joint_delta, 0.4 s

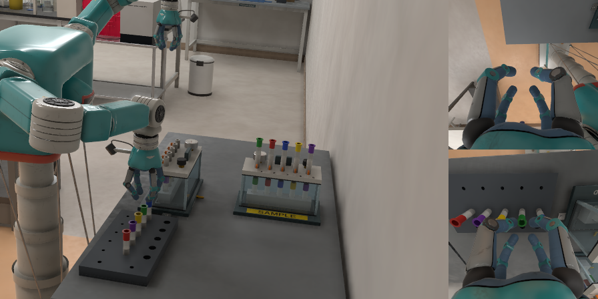R joints 68 72 -69 126 -93 83 -148, 366 -272 938, 0 0 -100, 80 60 0, 29, tips 0 -22 123, 22 0 123, 0 21 123, -21 0 123. L joints 78 105 -50 114 -62 106 -17, 321 439 1170, -1 0 -100, 62 -78 0, 36, tips 0 25 123, 25 0 123, 0 -25 123, -25 0 123. Torso joints 456. Base. Camera 564 -1541 1555, -1 93 -36, 100 4 8

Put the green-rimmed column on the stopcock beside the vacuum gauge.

R494502497499494496497501t500501500i500500500m500500499r500500499 L500500500500500500500499t500500500i500500500m500500500r500500500 B500500500
